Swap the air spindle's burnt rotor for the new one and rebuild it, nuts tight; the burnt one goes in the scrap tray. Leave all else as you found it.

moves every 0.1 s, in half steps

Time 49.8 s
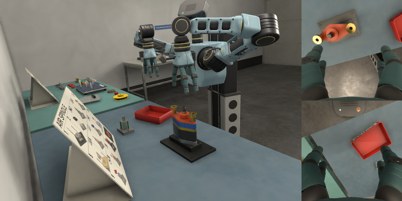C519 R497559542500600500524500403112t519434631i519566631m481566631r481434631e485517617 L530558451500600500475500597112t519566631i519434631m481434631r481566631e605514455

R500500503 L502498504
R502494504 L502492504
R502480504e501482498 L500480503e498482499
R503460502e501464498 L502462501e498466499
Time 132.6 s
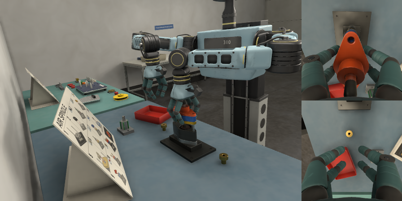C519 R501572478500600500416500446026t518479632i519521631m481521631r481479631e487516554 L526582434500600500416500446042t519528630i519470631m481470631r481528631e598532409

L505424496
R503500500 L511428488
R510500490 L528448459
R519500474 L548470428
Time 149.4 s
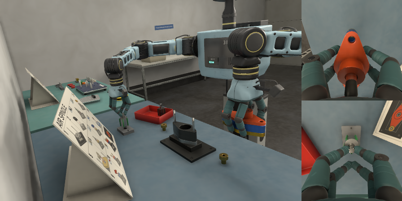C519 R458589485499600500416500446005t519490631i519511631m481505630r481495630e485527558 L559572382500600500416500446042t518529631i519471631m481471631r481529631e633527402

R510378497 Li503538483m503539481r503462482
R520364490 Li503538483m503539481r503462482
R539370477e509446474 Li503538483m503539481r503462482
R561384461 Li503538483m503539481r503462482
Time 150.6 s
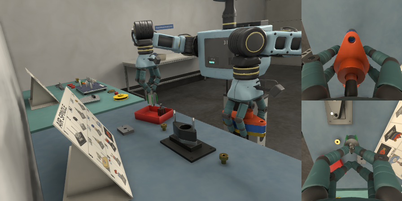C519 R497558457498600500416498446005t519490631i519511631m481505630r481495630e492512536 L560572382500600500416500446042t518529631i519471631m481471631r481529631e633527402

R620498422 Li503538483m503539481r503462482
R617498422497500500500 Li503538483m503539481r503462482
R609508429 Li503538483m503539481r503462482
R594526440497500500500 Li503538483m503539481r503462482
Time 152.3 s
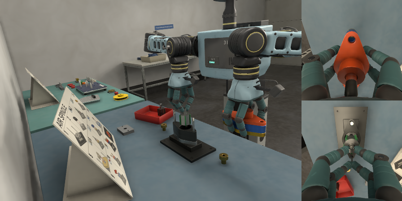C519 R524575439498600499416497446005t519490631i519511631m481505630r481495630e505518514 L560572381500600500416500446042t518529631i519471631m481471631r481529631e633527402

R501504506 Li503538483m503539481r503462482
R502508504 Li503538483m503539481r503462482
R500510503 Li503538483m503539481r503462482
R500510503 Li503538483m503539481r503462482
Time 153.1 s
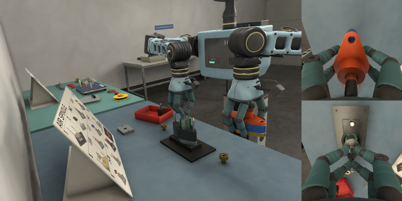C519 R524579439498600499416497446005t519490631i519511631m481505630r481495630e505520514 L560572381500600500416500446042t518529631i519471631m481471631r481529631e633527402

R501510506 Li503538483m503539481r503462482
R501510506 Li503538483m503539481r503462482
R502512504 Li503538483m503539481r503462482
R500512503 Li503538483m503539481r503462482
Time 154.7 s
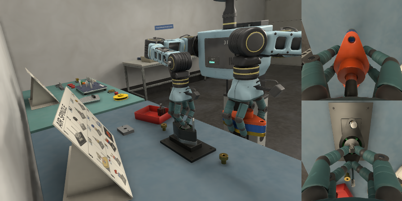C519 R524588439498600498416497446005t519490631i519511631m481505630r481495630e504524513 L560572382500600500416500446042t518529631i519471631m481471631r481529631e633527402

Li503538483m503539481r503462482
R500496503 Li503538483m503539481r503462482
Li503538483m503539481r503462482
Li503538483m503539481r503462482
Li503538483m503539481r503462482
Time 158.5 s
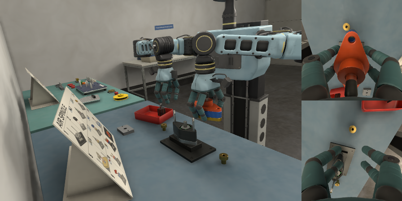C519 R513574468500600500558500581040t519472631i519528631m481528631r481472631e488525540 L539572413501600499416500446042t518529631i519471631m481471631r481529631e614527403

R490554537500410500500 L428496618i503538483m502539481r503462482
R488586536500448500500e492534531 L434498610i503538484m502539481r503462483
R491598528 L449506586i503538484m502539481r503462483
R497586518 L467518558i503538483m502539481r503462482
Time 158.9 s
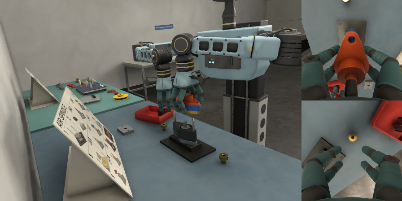C519 R511587473500600500522500598040t519472631i519528631m481528631r481472631e487530546 L528572431501600499416500446042t518529631i519471631m481470631r481529631e600527408

R501558508 L485520531i503538483m502539481r503462482
R503530502 Li503538484m502539481r503462483
L502502504i503538484m502539481r503462483
Li503538484m502539481r503462483
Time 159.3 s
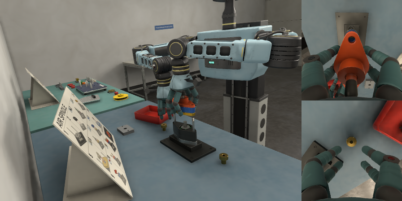C519 R511594474500600500522500598040t519472631i519528631m481528631r481472631e487533546 L525576435500600500416500446042t518529631i519471631m481471631r481529631e597528410

Li503538483m502539481r503462482
Li503538483m502539481r503462482
Li503538484m502539481r503462483
L502500501i503538484m502539481r503462483
L503504502i503538484m502539481r503462483
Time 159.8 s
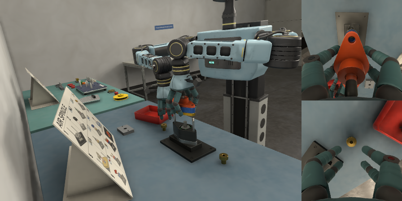C519 R511594474500600500522500598040t519472631i519528631m481528631r481472631e487533546 L525576435500600500416500446042t518529631i519471631m481471631r481529631e597529410

R503498502 L503508502i503538484m502539481r503462482
L503510502i503538484m502539481r503462482
L503510502i503538484m502539481r503462483
L503510502i503538484m502539481r503462483
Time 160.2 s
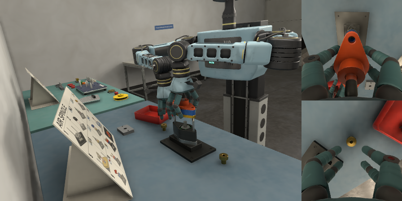C519 R511594474500600500522500598040t519472631i519528631m481528631r481472631e487533546 L526578435500600500416500446042t518529631i519471631m481470631r481529631e598530409

L503510502i503538484m502539481r503462482
L503510502i503538484m502539481r503462482
L503510502i503538484m502539481r502462482
L503510502i503538484m502539481r502462483
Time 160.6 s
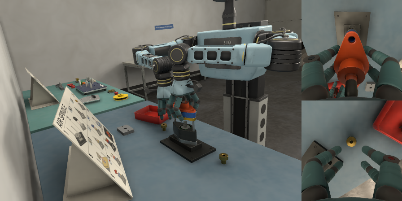C519 R511594474500600500522500598040t519472631i519528631m481528631r481472631e487533546 L526581435500600500416500446042t518529631i519471631m481471631r481529631e598531409

L502510501i503538484m502539481r502462482
L500510503i503538484m502539481r502462482
L500510503i503538484m502539481r502462482
L503508502i503538484m502539481r502462482
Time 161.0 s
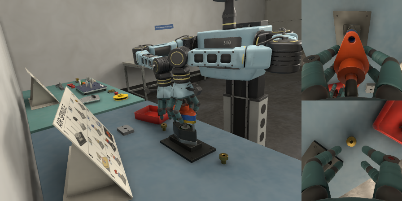C519 R511594474500600500522500598040t519472631i519528631m481528631r481472631e487533546 L526583435500600500416500446042t518529631i519471631m481471631r481529631e598532409

L503508502i503538484m502539481r502462483
L503510502i503538484m502539481r502462482
L500510503i503538484m502539481r502462482
L500510503i503538484m502539481r502462482
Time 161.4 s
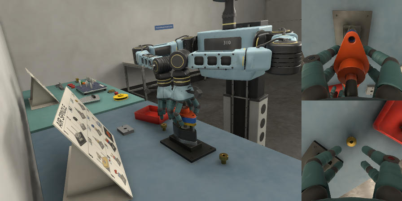C519 R511594474500600500522500598040t519472631i519528631m481528631r481472631e487533546 L526586435500600500416500446042t518529631i519471631m481471631r481529631e598533409

L503510502i503538484m502539481r502462482
L503510502i503538484m502539481r502462482
L503508502i503538484m502539481r502462482
Li503538484m502539481r502462482
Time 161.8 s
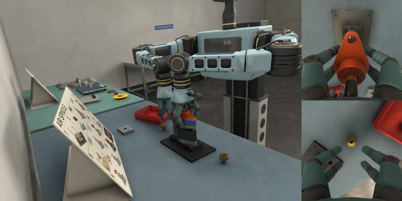C519 R511594474500600500522500598040t519472631i519528631m481528631r481472631e487533546 L526588435500600500416500446042t518529631i519471631m481471631r481529631e598534409

Li503538484m502539481r502462482
Li503538484m502539481r502462482
Li503538484m502539481r502462482
Li503538484m502539481r502462482
Li503538484m502539481r502462482
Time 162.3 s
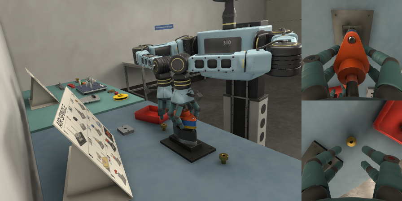C519 R511594474500600500522500598040t519472631i519528631m481528631r481472631e487533546 L526588435500600500416500446042t518529631i519471631m481471631r481529631e598534409

L499498502i503538484m502539481r502462482
Li503538484m502539481r502462482
Li503538484m502539481r502462482
L501496498i503538484m502539481r502462482
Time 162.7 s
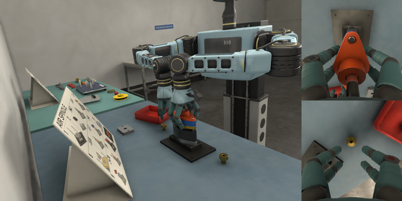C519 R511594474500600500522500598040t519472631i519528631m481528631r481472631e487533546 L526588435500600500416500446042t518529631i519471631m481470631r481529631e598534409

L503496500i503538484m502539481r502462482
L504496501i503538484m502539481r502462482
L508496503i503538484m502539481r502462482
L506496505i503538484m502539481r502462482
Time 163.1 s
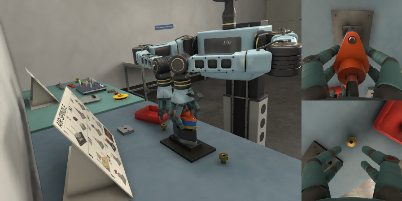C519 R511594474500600500522500598040t519472631i519528631m481528631r481472631e487533546 L526588435500600500416500446042t518529631i519471631m481471631r481529631e598534409

L504496505i503538484m502539481r502462482
L501496508i503538484m502539481r502462482
L500494507i503538484m502539481r502462482
L498494506i503538484m502539481r502462482
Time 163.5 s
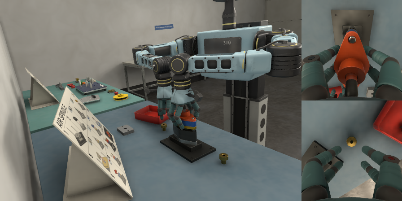C519 R511594474500600500522500598040t519472631i519528631m481528631r481472631e487533546 L526589435500600500416500446042t518529631i519471631m481471631r481529631e598534409

L499494504i503538484m502539481r502462482
L500494503i503538484m502539481r502462482
Li503538484m502539481r502462482
Li503538484m502539481r502462482
Li503538484m502539481r502462482
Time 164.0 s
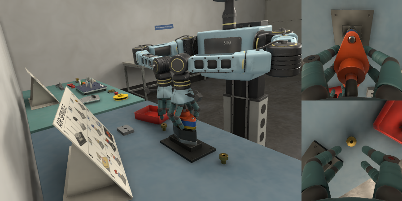C519 R511594474500600500522500598040t519472631i519528631m481528631r481472631e487533546 L526589435500600500416500446042t518529631i519471631m481471631r481529631e598534409

Li503538484m502539481r502462482
Li503538484m502539481r502462482
Li503538484m502539481r502462482
L503498502i503538484m502539481r502462482
L503502502i503538484m502539481r502462482
L503506502i503538484m502539481r502462482
L500508503i503538484m502539481r502462482
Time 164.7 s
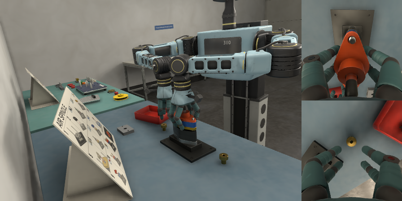C519 R511594474500600500522500598040t519472631i519528631m481528631r481472631e487533546 L526590435500600500416500446042t518529631i519471631m481471631r481529631e598535409

L500510503i503538484m502539481r502462482
L502508504i503538484m502539481r502462482
L503502502i503538484m502539481r502462482
Li503538484m502539481r502462482
L502496501i503538484m502539481r502462482
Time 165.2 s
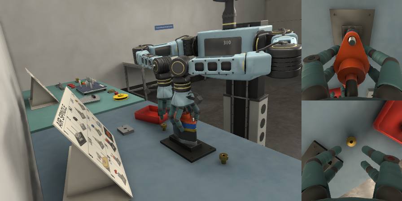C519 R511594474500600500522500598040t519472631i519528631m481528631r481472631e487533546 L526591435500600500416500446042t518529631i519471631m481471631r481529631e598535409

Li503538484m502539481r502462482
Li503538484m502539481r502462482
Li503538484m502539481r502462482
Li503538484m502539481r502462482
Li503538484m502539481r502462482
R502502501 L503500502t500482496i502530490m502531488r502470489
R500516503 Lt500494499i501511498m501511498r501489498
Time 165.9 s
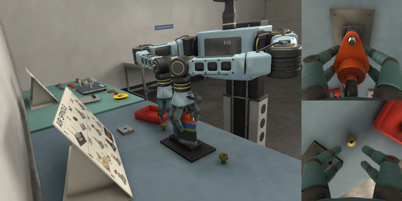C519 R511594474500600500522500598040t519472631i519528631m481528631r481472631e487533546 L526591435500600500416500446042t519529631i519471631m481470631r481529631e598535409

R502534504 Lt500501500i500499500m500499500r500501500
R502548504 Lt500503500i500497500m500497500r500503500
R502554504 L502500501t500504500i500495500m500495500r500504500
R500550503 Lt500507500i500492500m500492500r500508500
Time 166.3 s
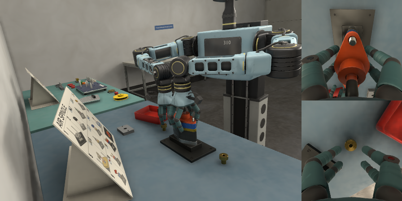C519 R511602474500600500522500598040t519472631i519528631m481528631r481472631e487536546 L526591435500600500416500446051t519533631i519467631m481467631r481533631e598535409

R500542503t500506500i500494500m500494500r500505500 L502496501t500507500m500494500
R502528501t500512500i500488500m500488500r500511500 L502482501t500504500i500496500r500504500
Rr500511500 L502462501i500499500m500499500
Rt500500499i500499500m500499500r500501500 L502434501
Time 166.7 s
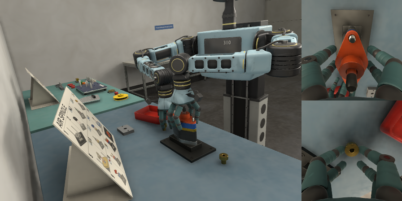C519 R511607474500600500522500598025t519480631i519521632m481518631r481481631e487539546 L526587435500600500416500446061t519538631i519462631m481462631r481538631e598534409

Rt500501498i500495497m500497498r500502498 L507410498500504500500t500494500i500506500m500505500r500494500
Rt500506497i500489495m500492496r500508496 L525404479500518500500t500490500i500510500r500490500
R502496501t500508497i500487495m500488495r500511496 L546412457500536500500t500495500i500505500m500505500r500495500
R502482501t500511497i500486496m500489496r500511497 L569442434500554500500t500495500i500505500m500505500r500495500
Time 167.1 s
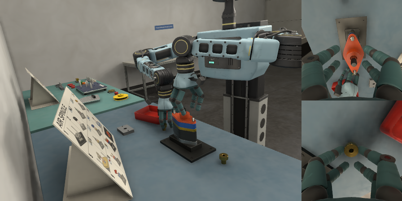C519 R511607474500600500522500598023t519480630i519519630m481511627r481488627e487539546 L530572431499600500410499457047t519531631i519468631m481467631r481531631e601528408

R503462500 L583470417501568498500i500503500m500505500r500497500
R502432501m500496499 L591496410501576498500t500499500i500501500m500501500r500499500
R502406501i500484495 L592514412500580497500t500496499i500507499m500506499r500494499
R502386501e496448502 L584542420498570499500t500499500i500502500m500502500r500498500
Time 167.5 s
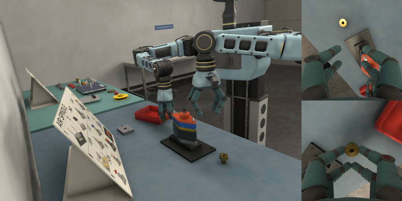C519 R511598474500600500522500598023t519481630i519520631m481507626r481492626e487536547 L543571418499600500400499493041t519529631i519471631m481470631r481529631e617528403

R504378498e499446494 L570568435498556499500t500496500i500506499m500506499r500494499
R509376484500496500500e506442475 L549592454498534499500t500501500i500499500m500500501r500501500
R517384463501492498500 L529604474t500501500
R529408434501482498500 L514592488500506500500
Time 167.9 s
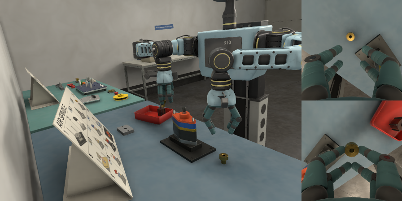C519 R513575470500600499519500598023t519481630i519520631m481506626r481492627e487526544 L552587408500600500402500518038t519528631i519473631m481472631r481527631e628533402

R540436412500472500500 L507570498500502500500
R546466400500466500500 L504540501
R548484398499468502500 Li500499500
R539502420499474502500
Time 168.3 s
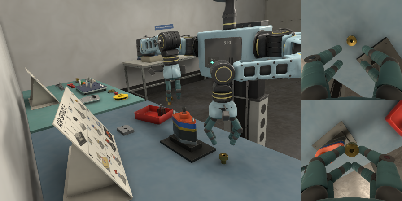C519 R520570454501600501502499600023t519481630i519520631m481506626r481492627e494523528 L553594408500600500402500519039t519528631i519472631m481472632r481528631e629536402

R529512444499482502500
R516512472
R506508489497496500500
R501502498
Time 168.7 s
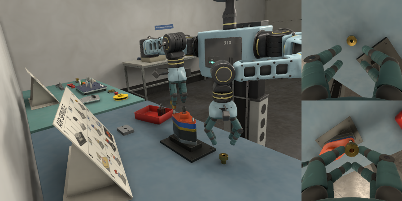C519 R523571448500600501496499600023t519481630i519520631m481506626r481492627e498524521 L553594408500600500402500519040t519528631i519472631m481472632r481528631e629537402

hold
hold
hold
R500504503
R498508503
